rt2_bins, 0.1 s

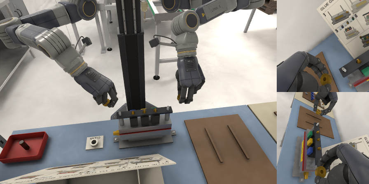R 503 -129 1060, 0 0 -100, 47 88 0, 19, tips 15 29 124, 24 62 126, 6 64 125, -10 41 57, -22 41 52. L 520 134 1058, 0 0 -100, -100 0 0, 18, tips 16 -29 124, 24 -64 125, 6 -61 125, -10 -41 57, -21 -41 52. Base. Camera 920 -44 1483, -72 5 -69, 11 99 -4

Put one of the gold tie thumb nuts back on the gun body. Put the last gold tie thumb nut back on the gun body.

0 135 139 128 128 128 128 245 128 128 128 128 128 128 128 128 128 128 128 128 128 128 128 131 116 129 128 128 128 245 128 128 128 128 128 128 128 128 128 128 127 128 128 127 127 128 128 128
